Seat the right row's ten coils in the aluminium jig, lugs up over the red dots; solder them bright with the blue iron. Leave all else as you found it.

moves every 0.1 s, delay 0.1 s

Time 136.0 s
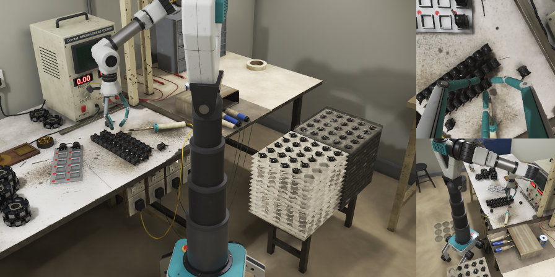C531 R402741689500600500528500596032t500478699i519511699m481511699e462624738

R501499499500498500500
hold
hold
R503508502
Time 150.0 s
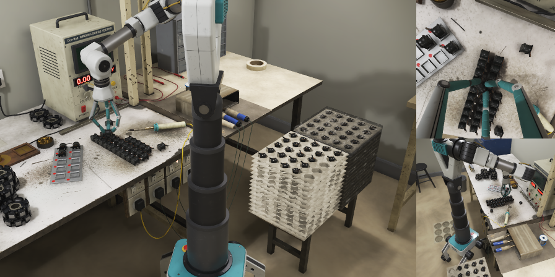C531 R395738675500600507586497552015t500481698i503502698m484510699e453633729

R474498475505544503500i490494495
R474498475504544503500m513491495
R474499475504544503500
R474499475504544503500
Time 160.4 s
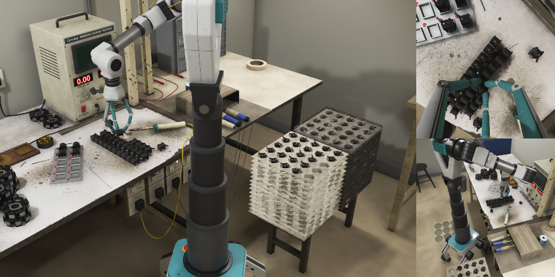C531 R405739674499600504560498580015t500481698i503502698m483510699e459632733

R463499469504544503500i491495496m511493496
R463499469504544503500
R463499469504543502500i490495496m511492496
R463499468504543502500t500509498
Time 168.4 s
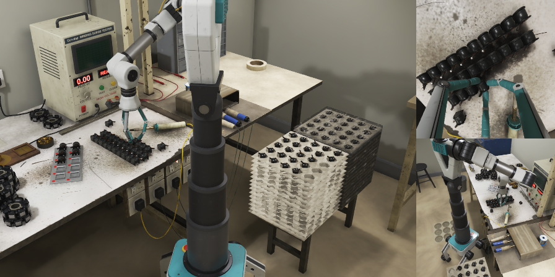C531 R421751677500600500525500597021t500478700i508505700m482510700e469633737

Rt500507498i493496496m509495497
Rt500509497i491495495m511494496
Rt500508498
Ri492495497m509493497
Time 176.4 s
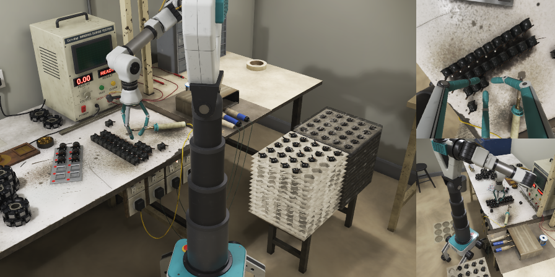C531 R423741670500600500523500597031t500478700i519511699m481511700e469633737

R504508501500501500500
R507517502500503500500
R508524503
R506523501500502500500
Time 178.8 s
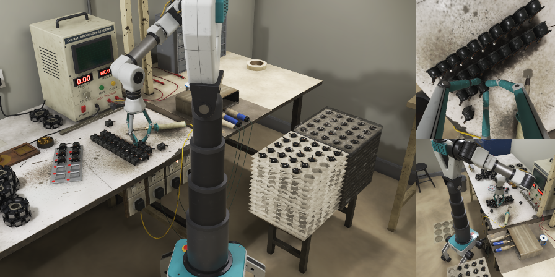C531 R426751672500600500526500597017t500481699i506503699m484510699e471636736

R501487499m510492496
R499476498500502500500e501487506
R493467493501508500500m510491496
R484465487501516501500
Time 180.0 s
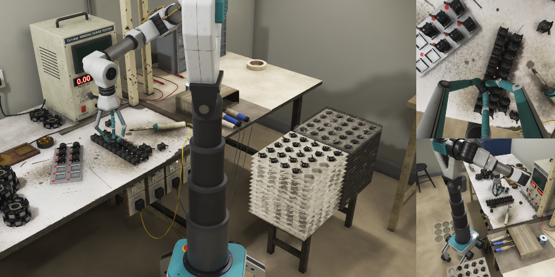C531 R403738656500600507586497550016t500481699i505503699m484510699e452645722

R457499468504543502500
R457499468504543502500
R457499467504543503500
R457498468504543503500
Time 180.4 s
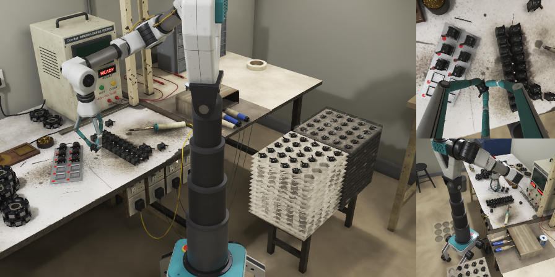C531 R388739646503599511600497501016t500481699i505503699m484510699e441651706

R457498468504543503500
R457499469504543503500
R459502470504541503500i493497497m509490496
R463506472504537503500
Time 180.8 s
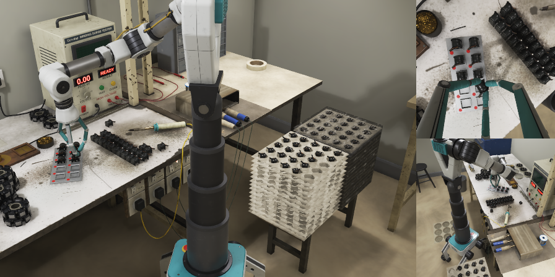C531 R373739635507599513587500451016t500481699i505503699m484510699e430654689

R474513480503526502500t500509497i492496496m511490495
R486516488502515501500t500510497i491495496m513489495
R495513496501506501500
Rt500507498i496498498m509492496
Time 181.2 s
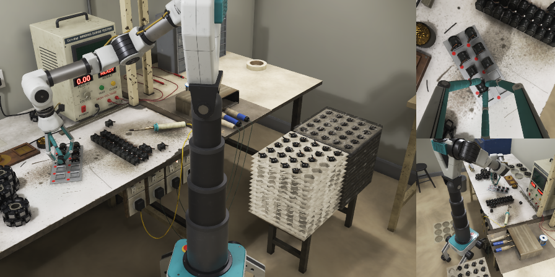C531 R363742628511598514565504424016t500481699i505503698m483509699e424653673

Ri496498499
hold
Rm510492496
R501499499
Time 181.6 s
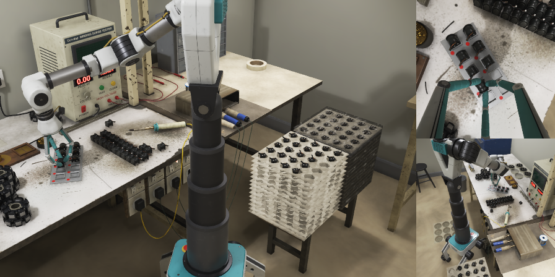C531 R363744628510598514564505423017t500481699i505503699m483509699e424654672

R500501499499499500500
R500503499499498500500
R499505499499497500500
R499506499499496500500
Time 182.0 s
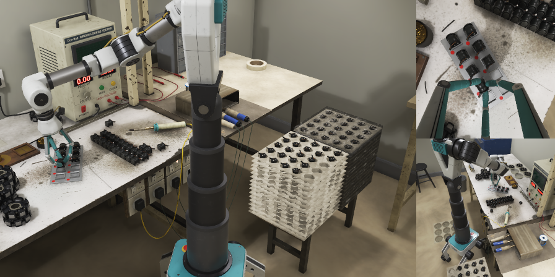C531 R362745628510599514564504424017t500481699i505503699m483509699e424654672

R499505498
R499503497499498500500
R500501497497499502500
R502500500495500504500
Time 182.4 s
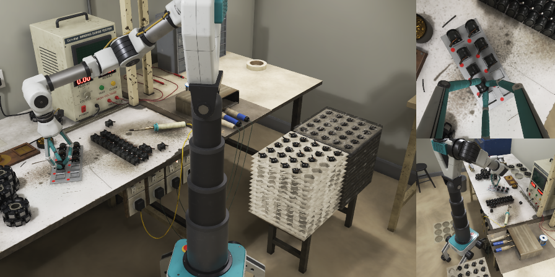C531 R362747628510599513567503426017t500481699i505503699m483509699e424654671

R503501503492500505500
R504501504491500506500
R503501503493500505500
R503501502495500503500
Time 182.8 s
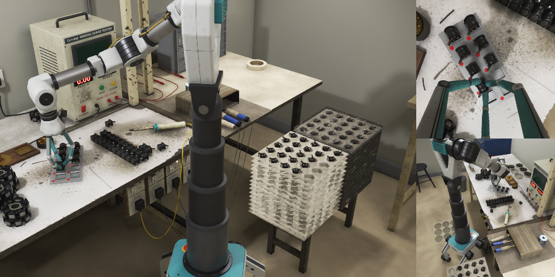C531 R362748628505600505567501426017t500481699i505503699m483509699e428656678

R502500500497500502500
R501500499498500501500
R502501500498500501500
R502501500499500501500t500506499i497498499m507493498
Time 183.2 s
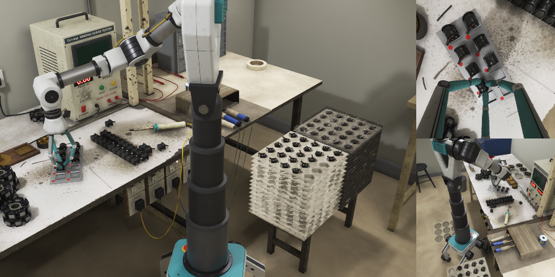C531 R362748628501600500567499426017t500481699i505503699m483509699e431658681

R502501500499500501500t500502499i499499499m503498499
Rt500499500i501500500m499500500
Rt500499500i501501500m499501500
Rt500498500i502501500m499501500
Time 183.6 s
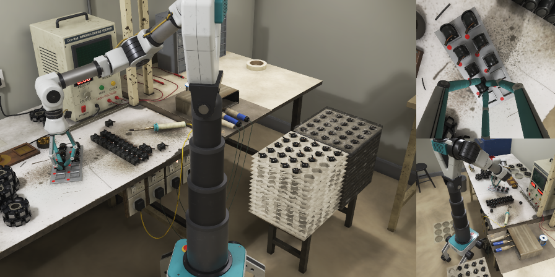C531 R362749628500600499567499426019t500480699i506503699m482510700e432659682

Rt500498500i502502500m498501500
Rt500495500i507504500m496502500
Ri512507500
Ri512507501
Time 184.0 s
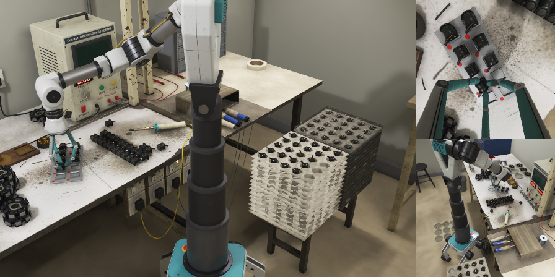C531 R362749628500600499567499426026t500476699i509506699m480512700e432659683

R500497499t500501501
R501488499
R503477501500497500500t500502500i499499500m503498500
R515473507500487500500t500503499i496497499m504498499
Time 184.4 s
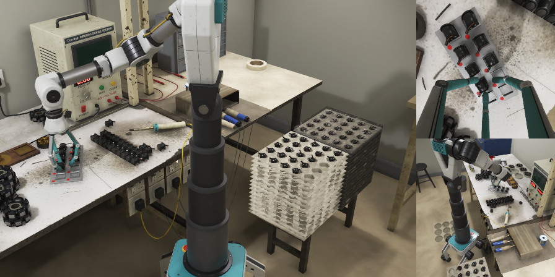C531 R362748628500600499567499426037t500475700i521512700m478513700e432658683

R528477515500474500500t500507497i491494497m509495497
R541487521501464500500t500502499i498499499m502499499
R546494525500458500500t500499501i503502501m498501501
R549498525500456499500
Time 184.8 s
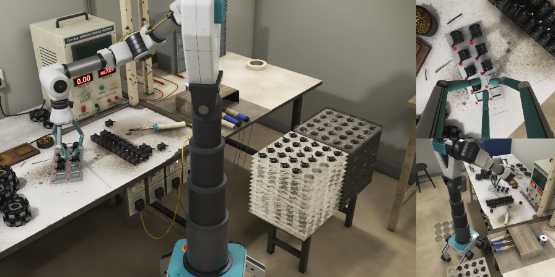C531 R369740632500600499583500444023t500480698i514508698m484509698e435656693

R548499526500455499500
R548499525500455499500
R548500525500455500500
R549500525500455500500
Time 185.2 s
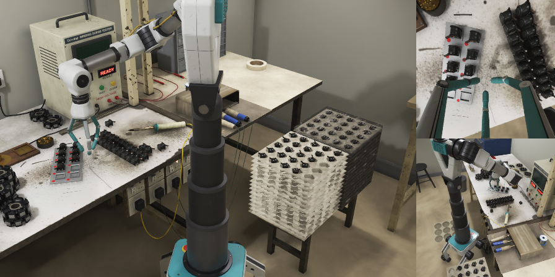C531 R386740641500600499600500494031t500478699i519511699m481511699e444653708

R548499525500455500500
R548499525501455499500
R548499525501455499500
R548500525500455499500
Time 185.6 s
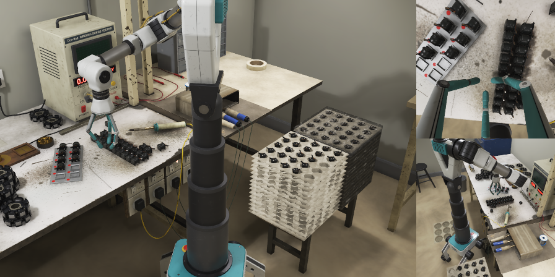C531 R402740650500600500589500545031t500478699i519511699m481511699e453647720

R548499525500456500500
R546499524500457500500
R544499522500460500500
R535499518500467499500
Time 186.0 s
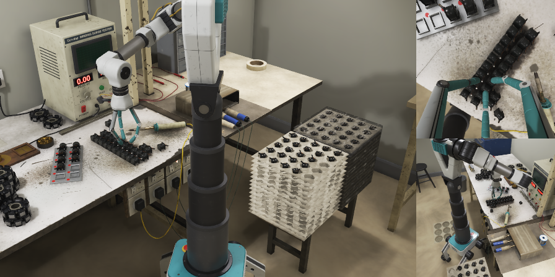C531 R418741659500600500554500584031t500478699i519511699m481511699e463640731

R526499513500476499500
R515499507500486499500
hold
hold
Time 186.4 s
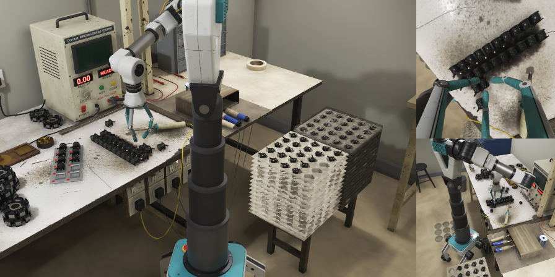C531 R428741665500600500524500597031t500478699i519511699m481511699e470635736

hold
hold
hold
hold
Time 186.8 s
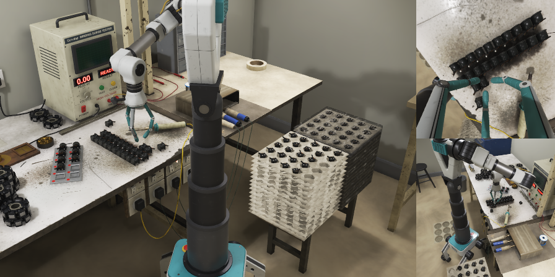C531 R429741665500600500523500597031t500478699i519511699m481511699e470635736

R500500499
hold
hold
hold
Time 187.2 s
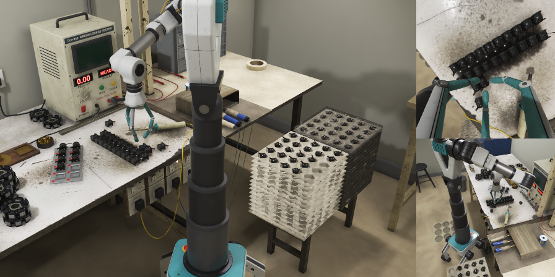C531 R429741665500600500523500597031t500478699i519511699m481511699e470635736

R504508500500501500500
R507516501500503500500
R508523502
R506522502
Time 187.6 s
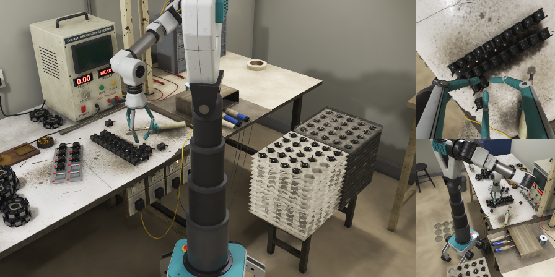C531 R429743665501600500524500597031t500478699i519511699m481511699e470636736

R503517503
R502511502t500502500i498499500m502499500
R502506502t500505500i496498500m504498500
R502502501
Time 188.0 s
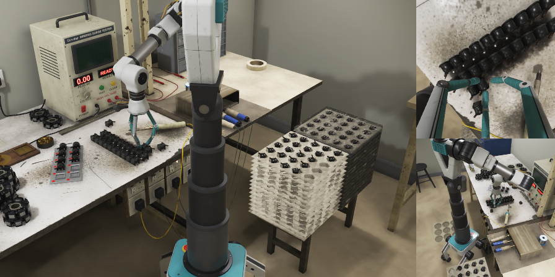C531 R431750666501600500525500597030t500478699i519511699m481511699e471638735

Rt500499500i496498500m499500500
Ri496498500
Ri496498500
Ri496498500
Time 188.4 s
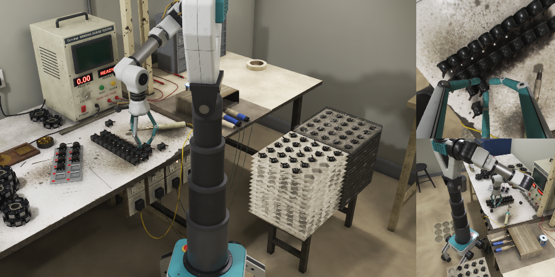C531 R431751667501600500525500597026t500479700i513508699m482511700e472638735

R500499499i496498500
Ri497498500
Ri497498500
Ri497498500
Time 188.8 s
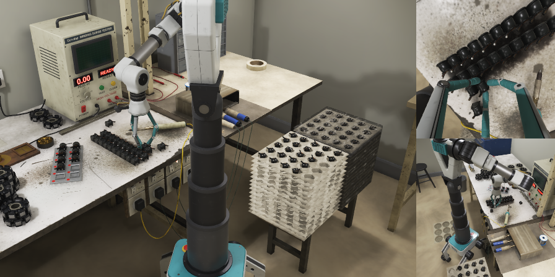C531 R431751667501600500525500597022t500478700i508505699m481511699e472638735

Ri496498500
Ri496498500
Rt500501500i500499500
Rt500505499i496497498m506497499
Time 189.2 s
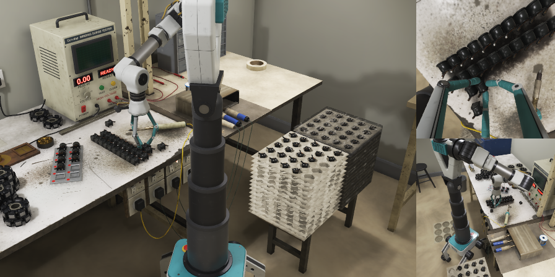C531 R431751667501600500525500597020t500478700i505503699m481511699e472638735

Rt500506498i495497497m507496498
hold
Rt500506499i494497498m507495498
R501497499t500507498i492495497m509493497
